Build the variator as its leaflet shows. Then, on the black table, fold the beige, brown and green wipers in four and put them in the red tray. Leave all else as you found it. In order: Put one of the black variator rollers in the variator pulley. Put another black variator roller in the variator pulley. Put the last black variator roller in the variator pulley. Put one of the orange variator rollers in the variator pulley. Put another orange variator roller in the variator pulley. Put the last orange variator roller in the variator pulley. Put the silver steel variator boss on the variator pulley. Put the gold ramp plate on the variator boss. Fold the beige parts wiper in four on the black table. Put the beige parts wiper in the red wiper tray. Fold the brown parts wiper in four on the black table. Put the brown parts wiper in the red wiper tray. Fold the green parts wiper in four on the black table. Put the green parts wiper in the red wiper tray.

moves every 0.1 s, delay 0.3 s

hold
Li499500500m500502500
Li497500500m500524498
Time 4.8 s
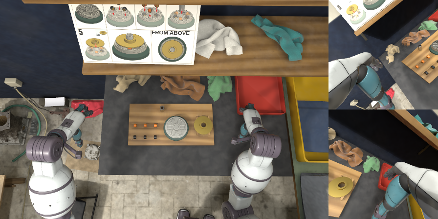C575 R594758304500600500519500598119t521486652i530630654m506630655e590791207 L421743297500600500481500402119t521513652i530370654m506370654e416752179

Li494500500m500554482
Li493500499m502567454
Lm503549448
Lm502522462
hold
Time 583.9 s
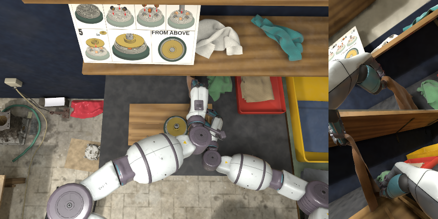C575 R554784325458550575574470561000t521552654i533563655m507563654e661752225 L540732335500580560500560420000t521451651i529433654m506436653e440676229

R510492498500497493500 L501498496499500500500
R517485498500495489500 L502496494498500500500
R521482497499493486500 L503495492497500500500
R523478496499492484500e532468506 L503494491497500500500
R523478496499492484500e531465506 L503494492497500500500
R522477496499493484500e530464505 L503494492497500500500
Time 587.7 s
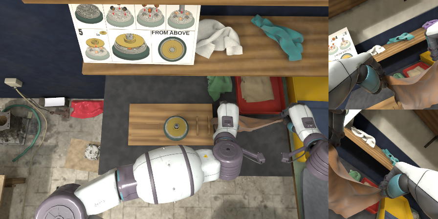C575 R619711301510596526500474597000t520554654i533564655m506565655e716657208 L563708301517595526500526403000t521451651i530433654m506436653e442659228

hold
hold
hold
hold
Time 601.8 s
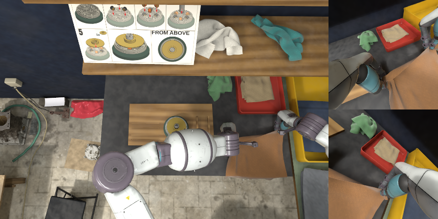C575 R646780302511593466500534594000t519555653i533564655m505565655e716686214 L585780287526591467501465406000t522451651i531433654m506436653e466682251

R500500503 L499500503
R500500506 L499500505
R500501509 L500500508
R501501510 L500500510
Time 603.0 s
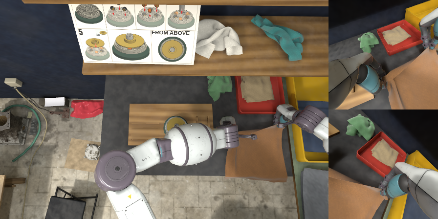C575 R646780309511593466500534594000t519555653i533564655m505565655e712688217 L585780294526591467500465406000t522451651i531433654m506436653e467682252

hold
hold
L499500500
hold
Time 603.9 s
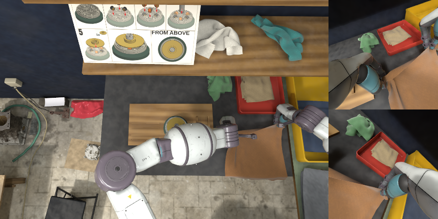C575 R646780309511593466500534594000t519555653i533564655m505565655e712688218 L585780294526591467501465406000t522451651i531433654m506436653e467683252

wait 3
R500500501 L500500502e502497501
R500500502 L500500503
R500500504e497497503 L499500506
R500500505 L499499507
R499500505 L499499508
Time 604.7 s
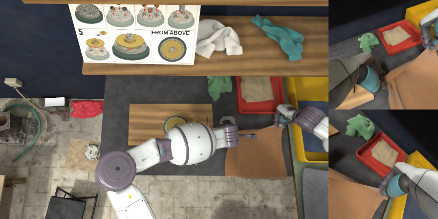C575 R646780310511593466500534594000t519555653i533564655m505565655e712688218 L585780295526591467501465406000t522451651i531433654m506436653e468682252

R498500504 L499499508
R499500504 L499500507
R499500503 L499500505
R500500502
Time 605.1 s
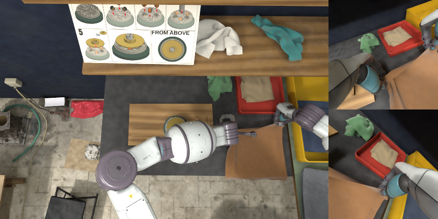C575 R646780311511593466500534594000t519555653i533564655m505565655e710687219 L584780297526591467501465406000t522451651i531433654m506436653e468682252

R500500501
L500500501
hold
hold
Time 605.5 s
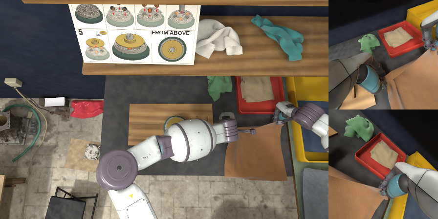C575 R646780312511593466500534594000t519555653i533564655m505565655e710688220 L584780299526591467500465406000t522451651i531433654m506436653e468682252

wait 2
L499500501
R500501499 L499500503
L499500506
R500502499 L499500507
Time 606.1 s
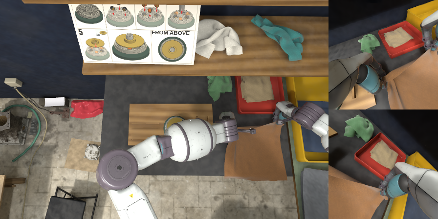C575 R646780312511593466500534594000t519555653i533564655m505565655e710688220 L584780299526591467500465406000t522451651i531433654m506436653e469682252

R500502499 L499500508
R499502498 L499500507
L499500506e500497500
R500501499 L499500505e500497500
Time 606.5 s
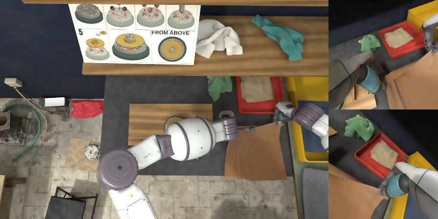C575 R646780312511593466500534594000t519555653i533564655m505565655e710688219 L584780301526591467500465406000t522451651i531433654m506436653e469683253

Le500498500
R500501499 L499500502
L500500501501500500500
hold
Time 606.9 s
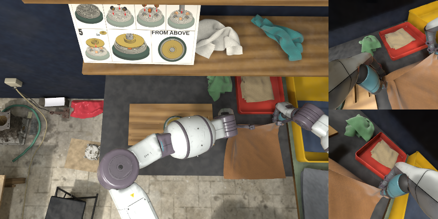C575 R646781312511593466500534594000t519555653i533564655m505565655e710688219 L584780304526591467500465406000t522451651i531433654m506436653e470682253

hold
hold
hold
hold
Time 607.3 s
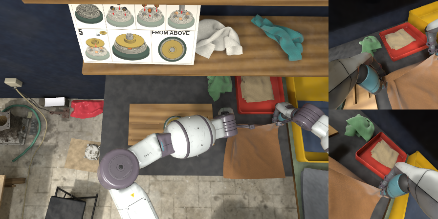C575 R646781311511593466500534594000t519555653i533564655m505565655e710688219 L584780304526591467500466406000t522451651i531433654m506436653e470682253

R500504500501500500500 L499504500
R500508500502500500500 L500508500502500500500
R500515499503500500500 L500515500503500500500
R500517499504500500500 L500518500504500500500
R500516499504500500500 L500517500504500500500e502507501
R500511499504500500500t504523491i496483493 L500512500504500499500i499511496
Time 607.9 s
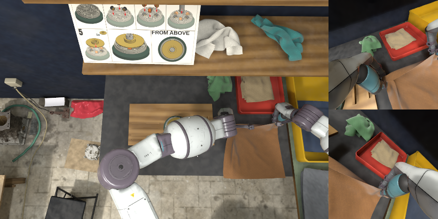C575 R646782311511594467500533594000t519555653i533564655m505565655e710689219 L583781304526591468500467406000t522451651i531433654m506436653e470683253

Rt504515494i497489495m501496497 L500505500t501489496i499507497m500501499
R501502499t503506497i497494497m501496498 L499502499t500498500i499501500m500496501
R500497501t503495500i499501499m500502500 L500496500t500508502i499492501m500489502
R500497500t503497500i499499499m500499500 L500497500t500505502i500495501m500493502
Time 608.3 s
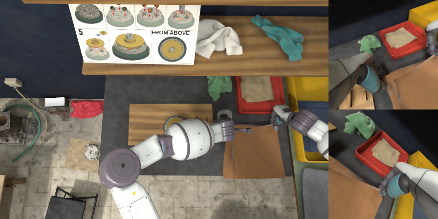C575 R646788312511595472500528596000t519555653i532564655m505565655e711692218 L584787305526593473500472404000t522451651i530433654m506436653e470686253

R500497500t503494500i499503499m500503500 L500497500t500509502i500492501m500492501
R500496500t503497500i499501499m500501499 L500496500t500503500i500498500m500499500
R500490499502500501500t503494500i499505499m500505499 L500490499502500501500t500504500i500496500m500496500
R500484497504500501500t501492500i500508499m500507500e509490492 L499485498504500502500t500506500i500494500m500494500
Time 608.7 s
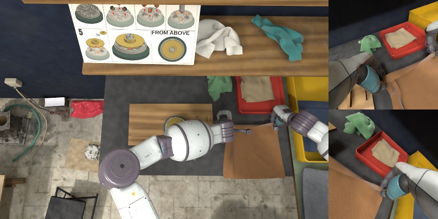C575 R646788311511596473500527596000t520551653i530566655m506566655e711692218 L583787305526593474500473404007t521455653i530428655m506428654e469686253

R501477494507500502500t499491500i500510500m500510500e515487486 L499477494507501503500t500509500i500491500m500491500
R501474490509500502500t499499500i501502501m500502501e519488481 L499473490510501504500t500501500i500500499m499500500
R502479485511500503500t499498500i500502501m500503500e523494476 L499479486512502504500t500501500i500499500m500499500
R501487480512499503500t499496500i500503500m500504500 L500489482513503504500t500503500i500498500m500497500
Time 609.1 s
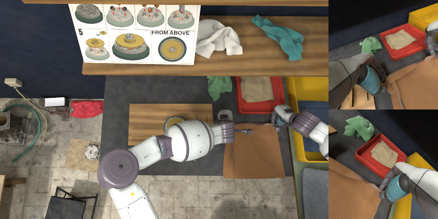C575 R646783311510597476500524597008t523543653i529572653m506572654e715689215 L583783304525594477501476403019t521462653i530422655m506422655e468683252

R502495473512498503500t500492500i500508500m500509500 L500497475515504503500t500508500i500492500m500492500
R502497467512497503500t500490500i500511500m500511500 L500498469517505503500t500510500i500490500m500490500e493506496
R503499459512497503500t500489500i500511500m500511500 L500499462517505503500t500510500i500490500m500490500e494509497
R503498454513497503500t500489500i500511500m500511500 L502499458517505503500e499511500
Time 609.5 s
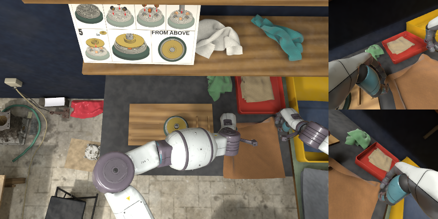C575 R646776306507599490499510599015t522540653i530576654m506576654e722687207 L582776300520598491499491400024t521464653i530419655m506419655e466681251

R503499452513497504500t500492500 L502501456517505503500m500497500e502514502
R504500452512497504500 L502502457517506503500e505517503
R504501455511497503500 L502502460516505503500e508519505
R503502459511497502500 L501503463515504503500e511519507
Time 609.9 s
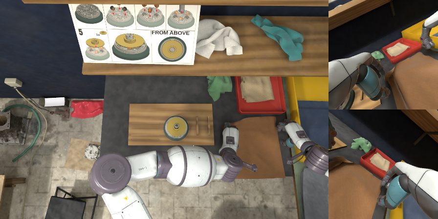C575 R647775292503600508495492600041t521528653i530589654m506589654e734691191 L582775287516598513492514401047t521476653i530408655m506408655e463684249

R502504463509498502500 L500505466513503502500e513521507
R502506466508498502500 L500507469511502501500
R502510469507499501500 L501511471510501500500e510535503
R503512470506499501500 L500514473510501500500e507545497
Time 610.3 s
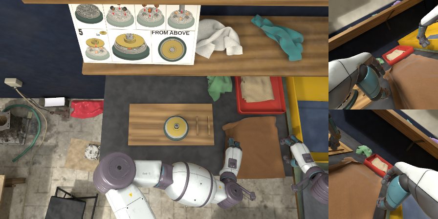C575 R648774275498597525491475597049t521523653i530593654m506593655e743697172 L583774272515593534485536408049t521477653i530407655m506407655e466691251

R503516470506499501500 L500519473510501500500e504552493
R502518470506498501500 L499522473510501500500e504554490
R502521471507498501500 L500524473510501499500e501557484
R502522473507499501500 L500526475510501499500e498559478
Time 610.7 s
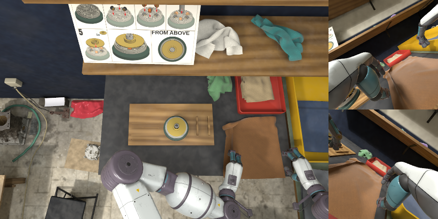C575 R649777262496594535490465593049t521523653i530593654m506593655e747702159 L583777261515587547483549415049t521477653i530407655m506407655e469704252

R502524474507499501500 L500528477510501500500e495559472
R502525476506499501500 L499530478510501500500e494556469
R502521481505499500500 L499526482509501500500e493546471
R501517486504499500500 L499520487507501500500e493534474
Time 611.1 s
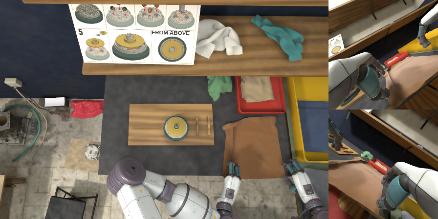C575 R650784251494590543489456589049t521523653i530593654m506593655e749707147 L583785251517580558483561422049t521477653i530407655m506407655e470726246

R501511492 L499513492e493523480
R501507496 L499509496502500499500e494514486
R500503498 L500505498e497508493
R499501499501500500500 Le499502497
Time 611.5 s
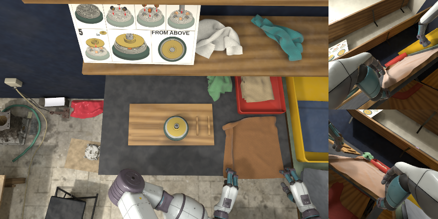C575 R650792243493586550488450586049t521523653i530593654m506593655e749711142 L583794244518572567482569430049t521477653i530407655m506407655e467744235

R500501500
hold
hold
R500502501 L500502501e498503496
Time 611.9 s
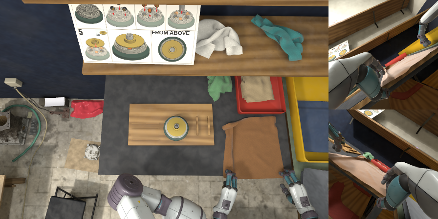C575 R650794242493586551488449585049t521523653i530593654m506593655e749712141 L583796243518571568482571431049t521477653i530407655m506407655e466748231

R499504502 L500505502e496505493
R499507503 L500507503e494507490
R500508504 L500508504e494507491
R500508504 L499508504e496505493
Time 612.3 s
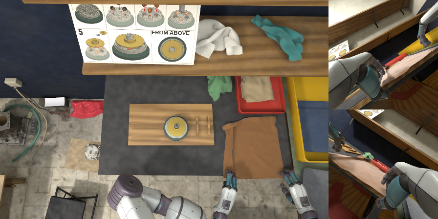C575 R650795242493586551488448585049t521523653i530593654m506593655e748712141 L583796243518571568482571431049t521477653i530407655m506407655e466748231

R500507502 L499508502
R499505501 L500506501
R500505500 L500506500
R500504500 L500503500
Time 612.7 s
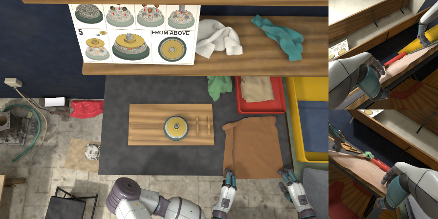C575 R650798244493586551488448585049t521523653i530593654m506593655e748714143 L583800244518571568482570431049t521477653i530407655m506407655e464751227

L500502500
R500501500
hold
R500500498 L500500498
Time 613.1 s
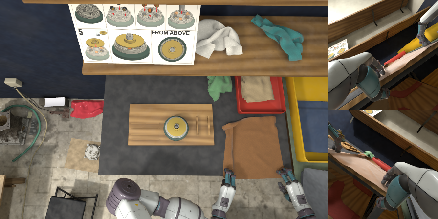C575 R650800244493586551488448585049t521523653i530593654m506593655e748715144 L583802245518571568482571431049t521477653i530407655m506407655e464752227

R500500496 L500500496
R500500495 L500500495
R500500495 L500500495
R500500495 L500500495
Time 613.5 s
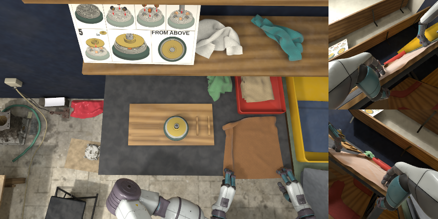C575 R650800243493586551488448585049t521523653i530593654m506593655e748715144 L583802244518571568482570431049t521477653i530407655m506407655e464752227

R500500495 L500500495
R500500496 L500500496
hold
R500498499 L500499499
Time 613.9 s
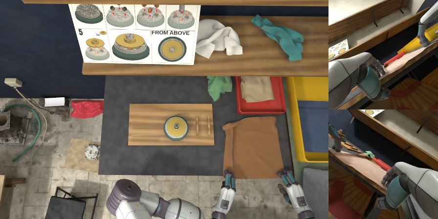C575 R650800241493586551488448585049t521523653i530593654m506593655e748715142 L583802242518571568482571431049t521477653i530407655m506407655e464753226

R500496500 L500497500e501497503
R500495501 L500495501
R500495502 L500494501
R500497503 L501495502
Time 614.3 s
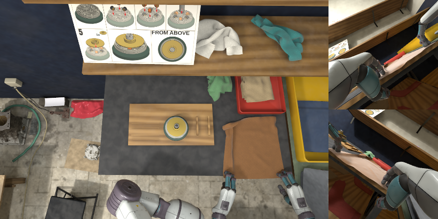C575 R650799240493586551488448585049t521523653i530593654m506593655e748715141 L583802241518571568482571431049t521477653i530407655m506407655e464753225

R500499505e500497507 L502497503
R499501508e499500509 L503498506
R498501512e499501511 L504499507
R498501511e498503509 L504499507
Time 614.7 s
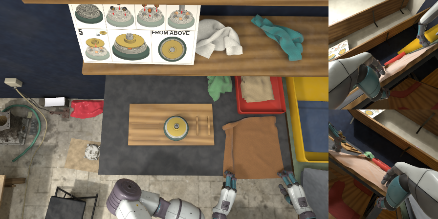C575 R650798241493586551488448585049t521523653i530593654m506593655e748714141 L583799242518571568482570431049t521477653i530407655m506407655e464752226

R499501510 L504500505
R499501506 L503500503
R499501504 L502500502
hold
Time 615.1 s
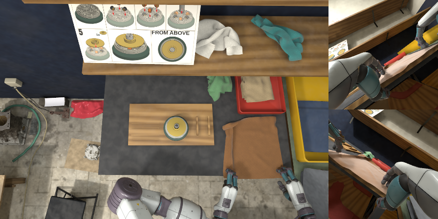C575 R649798246493586551488448585049t521523653i530593654m506593655e747714146 L585799245518571568482571431049t521477653i530407655m506407655e465752228

R500500501
hold
hold
R501500497 L498501499
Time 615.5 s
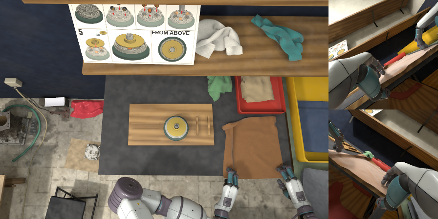C575 R649799247493586551488448585049t521523653i530593654m506593655e747715147 L585799245518571568482571431049t521477653i530407655m506407655e466752228

R502501495 L496503499
R502502493 L495505499
R502502493 L495506500
R501503495 L497506500
R501504498 L498506500e501499501
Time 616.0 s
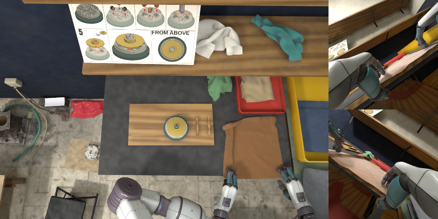C575 R650799246493586551488448585049t521523653i530593654m506593655e747714146 L584800245518571568482571431049t521477653i530407655m506407655e465752227

R500505500 L500505500
R500504500 L500503501
hold
L500501500
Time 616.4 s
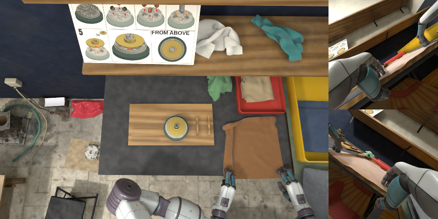C575 R650800244493586551488448585049t521523653i530593654m506593655e747715145 L583802245518571568482571431049t521477653i530407655m506407655e464752227

R500502499m500499500 L500501499
R500502497 L500501497
R500502495m500498500 L500501495
R500501494 L500501494
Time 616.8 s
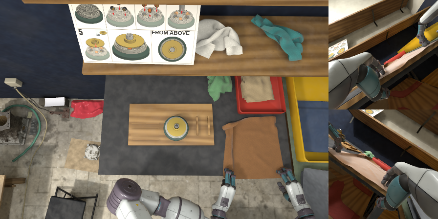C575 R650800244493585552488448584050t521523653i530593654m506594654e747715145 L583803245518571568482571432050t521477653i530406655m506406655e464752227

R500501493m501496500 L501500493i500502500m500503499
R500501494m501495499 L501500494
R500502495 L500501495i500503500
R500501497m500494499 L500501497m500503499
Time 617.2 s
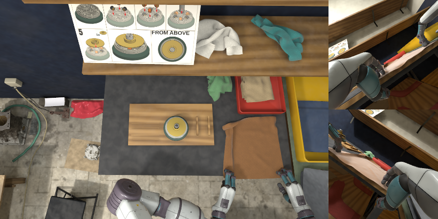C575 R650800242493585552488448584051t521523653i530593654m505596655e748715144 L583803243518571568483571432051t521477653i530406655m506405655e464753226

R500499498m500494499 L500499499
R500497499m500493499 L500497499
R500496500 L500495500
R500494500 L500494500m500500501
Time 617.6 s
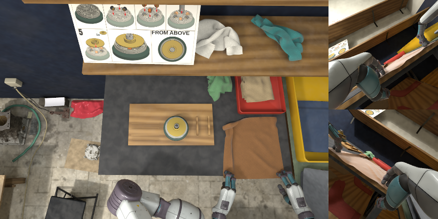C575 R650800241493585552488448584051t521523653i530593654m506595655e748715142 L583803241518571568482571432050t521477653i530407655m506406654e465754226

R500495502m500501500 L501494501i500499500m500499501
R499498504m500503500 L501496502e502497504
R499501508m500504500 L503497505m500499500
R498501512 L504498507
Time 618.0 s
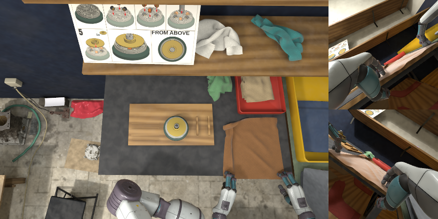C575 R650798241493586551488448585048t521523653i530593654m506589654e748714141 L583800241518571568482571431049t521477653i530408655m506408654e464753226

R498501512 L505499507
R498502510e499500511 L504500506
R500502507 L503500504
hold
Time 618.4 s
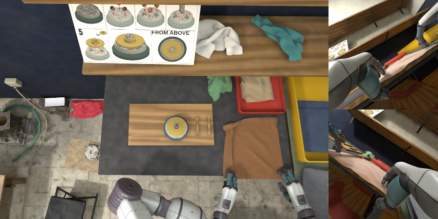C575 R649798244493586551488448585050t521523653i530593654m506593654e748714143 L584800243518571568482571431049t521477653i530407655m506407655e465752227

R500501501 L501500501
hold
hold
hold
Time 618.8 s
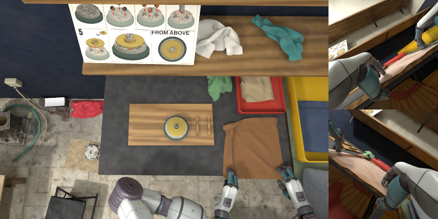C575 R649799247493586551488448585050t521523653i530593654m506593654e747715147 L586799245518571568482571431049t521477653i530407655m506407655e466752228

R500500498 L498501500
R501500495 L496502501
R502500492 L495503501
R502501490 L495504502
R502502492 L496505501
R501502496 L497505501
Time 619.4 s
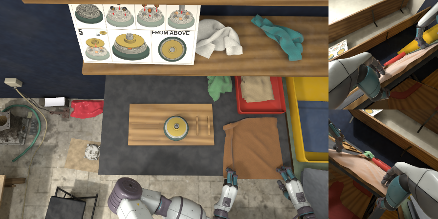C575 R650799245493586551488448585050t521523653i530593654m506593654e747715146 L585800245518571568482571431049t521477653i530407655m506407655e465752228

R500503499 L499505500e501499502
R500504500 L499505501
R500504500 L500504501
R500503500 L500504500
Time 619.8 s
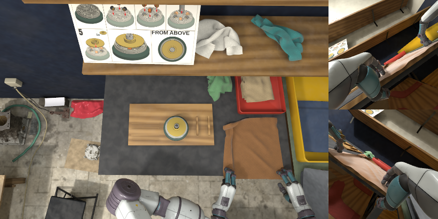C575 R650800243493586551488448585050t521523653i530593654m506593654e748714144 L583802246518571568482571431049t521477653i530407655m506407655e464752227

Rm499500501 L500504500500500501500
hold
R501503500m500499501 L500503499m500502500
R501503499m500499501 L500503497m500503500
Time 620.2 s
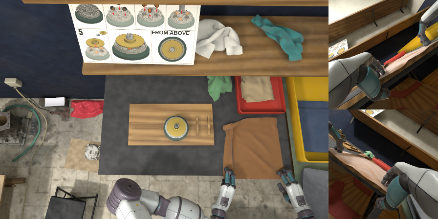C575 R650800243493585552488448584050t521523653i530593654m506594654e747715144 L583803245518570569483571432051t521477653i530406655m506405655e464752227

R501503498 L500502496
R501503497 L500502495i500504499m501505499
R501503497m500497500 L501502494m501506499
R500503497 L501502494i500505499m501507498
